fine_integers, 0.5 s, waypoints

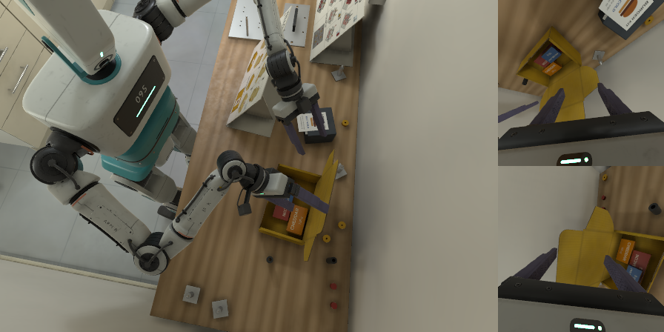R 638 -82 1052, 79 4 -62, -62 -4 -79, 118. L 595 126 1029, 56 -31 -77, 47 88 0, 83. Base. Camera 573 -269 1815, -16 30 -94, 93 37 -4
63821,-8151,105207,-17260,16236,-7984,11831,59473,12575,102945,5965,23845,-2222,8315,0,0,0

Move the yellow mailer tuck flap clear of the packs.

66606,-8119,103007,-17184,16262,-7914,11831,59439,12534,102861,5961,23847,-2224,8315,-37,-1,2
